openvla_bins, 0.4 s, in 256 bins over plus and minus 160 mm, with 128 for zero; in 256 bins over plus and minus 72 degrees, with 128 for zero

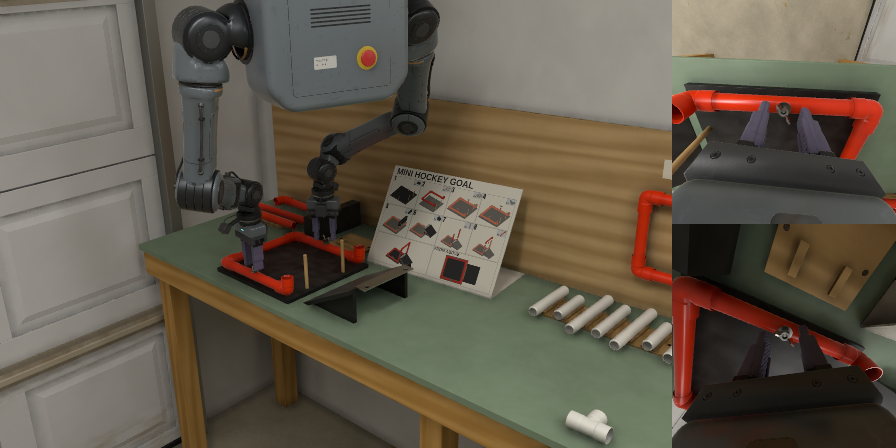R -33 35 2174, 4 93 36, 98 3 -19, 41. L -231 109 1998, 5 93 36, -59 -26 76, 41. Base. Camera 873, -4 -93 -36

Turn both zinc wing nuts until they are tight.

129 128 128 125 63 103 2 129 128 128 124 63 103 2 128 128 128
